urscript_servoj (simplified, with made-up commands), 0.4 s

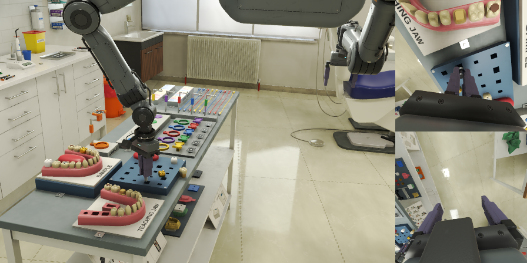R joints 32 -2 -3 69 2 -101 2, 605 -213 305, 0 0 -100, 0 -100 0, 94. L joints -29 64 -40 98 -19 -30 47, 98 419 64, 0 0 -100, 53 85 0, 13. Torso joints 786. Base. Camera -1032 -28 690, 91 22 -37, 24 -97 3
right: servoj([0.5572, -0.0297, -0.0603, 1.2085, 0.0359, -1.7666, 0.0315])
right: rq_move(0)
left: servoj([-0.5091, 1.1195, -0.7014, 1.7035, -0.3333, -0.5196, 0.8284])
left: rq_move(220)
set_torso([0.786])
set_base([0.000, 0.000, 0.0000])

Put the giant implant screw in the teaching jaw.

left: servoj([-0.6370, 1.2613, -0.7928, 1.7739, -0.1245, -0.4538, 0.5250])
left: rq_move(229)
